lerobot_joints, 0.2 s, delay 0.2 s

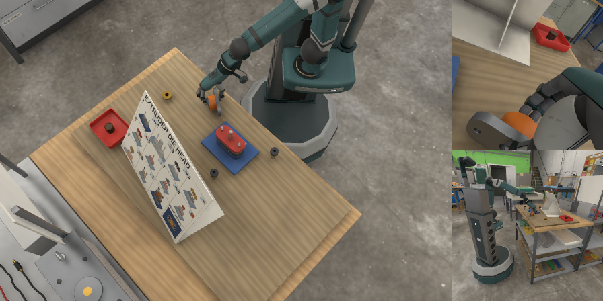R joints 60 -3 117 27 21, 322 -409 866, 22 6 -97, 22 -97 -1, 37, tips 15 19 124, 20 70 125, 4 71 125. Torso joints 356. Base. Camera 1072 -354 2137, -39 0 -92, -3 100 1
{"j1.pos": 60.5, "j2.pos": -2.6, "j3.pos": 117.1, "j4.pos": 27.0, "j5.pos": 21.0, "grip.pos": 38, "thumb_x.pos": 15.4, "thumb_y.pos": 18.8, "thumb_z.pos": 124.3, "index_x.pos": 20.3, "index_y.pos": 70.1, "index_z.pos": 125.3, "middle_x.pos": 3.9, "middle_y.pos": 70.6, "middle_z.pos": 125.3, "t1.pos": 356.0, "forward.pos": 0.0, "left.pos": 0.0, "turn_left.pos": 0.0}

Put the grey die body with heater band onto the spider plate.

{"j1.pos": 60.9, "j2.pos": 4.3, "j3.pos": 108.7, "j4.pos": 29.2, "j5.pos": 14.4, "grip.pos": 22, "thumb_x.pos": 16.4, "thumb_y.pos": 39.9, "thumb_z.pos": 119.4, "index_x.pos": 20.1, "index_y.pos": 56.0, "index_z.pos": 121.5, "middle_x.pos": 4.2, "middle_y.pos": 63.7, "middle_z.pos": 123.1, "t1.pos": 356.1, "forward.pos": 0.2, "left.pos": 0.0, "turn_left.pos": 0.0}
